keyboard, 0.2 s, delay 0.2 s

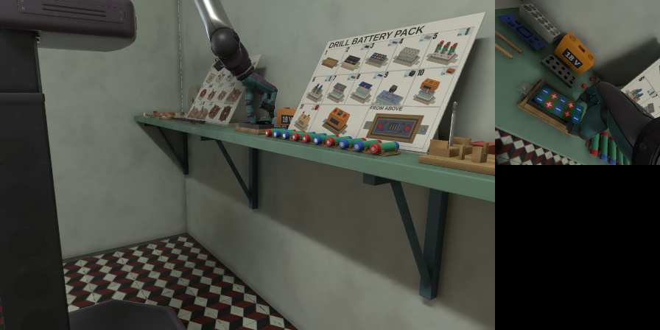R 42 66 1027, 6 100 -8, 86 -1 51, 27, tips 16 18 125, 15 75 125, 6 46 63, -10 43 56, -22 42 51. Base. Camera 907, 0 19 98, 100 0 0

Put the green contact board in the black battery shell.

> z7 index -1 1 0 middle 0 0 1
